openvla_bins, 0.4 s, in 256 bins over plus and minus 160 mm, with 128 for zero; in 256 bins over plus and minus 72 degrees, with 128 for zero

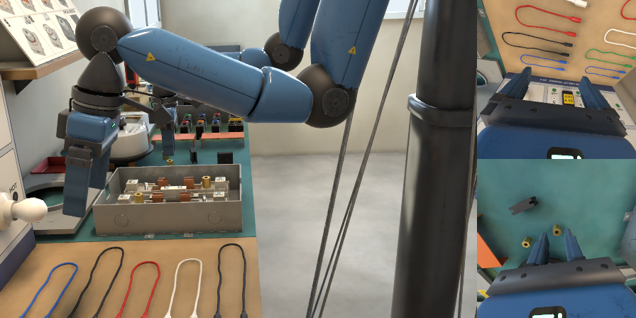R -192 -28 1300, 3 94 35, 7 34 -94, 32. L -220 49 677, -21 93 29, 2 30 -95, 94. Base. Camera 475, -3 -94 -35

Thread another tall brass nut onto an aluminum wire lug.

128 145 133 128 125 127 87 128 128 128 128 128 128 255 128 128 128
